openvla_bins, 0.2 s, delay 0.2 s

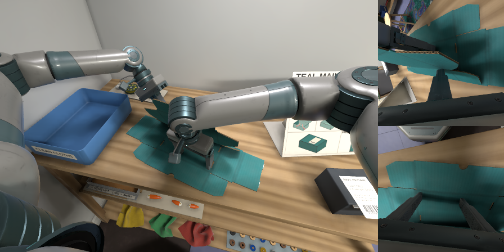R 20 115 611, 12 54 83, -86 -37 36, 105. L -66 -22 665, 52 81 28, -70 22 69, 0. Base. Head 24 44. Camera 527, 1 -71 -70

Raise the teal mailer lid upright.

128 128 128 128 128 128 209 130 112 156 122 124 131 0 128 128 128 128 128
